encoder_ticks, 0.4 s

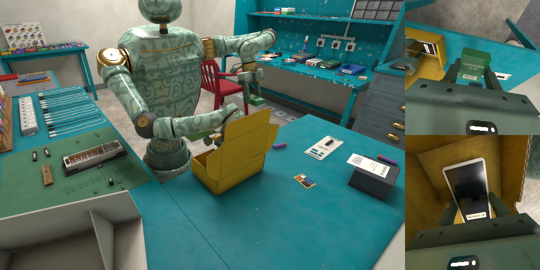R joints 68 4 -58 71 96 -129 12, 544 -26 29, -2 0 -100, -100 4 2, 71. L joints 116 60 -98 135 113 -100 103, 431 227 196, 32 -1 -95, 5 100 0, 51. Torso joints 271. Base. Camera 1009 -506 578, -67 52 -53, 62 79 -1
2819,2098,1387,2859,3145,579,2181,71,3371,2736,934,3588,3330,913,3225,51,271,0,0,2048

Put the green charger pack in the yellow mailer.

2802,2094,1387,2846,3108,610,2152,64,3398,2595,918,3599,3345,904,3408,49,271,0,0,2048
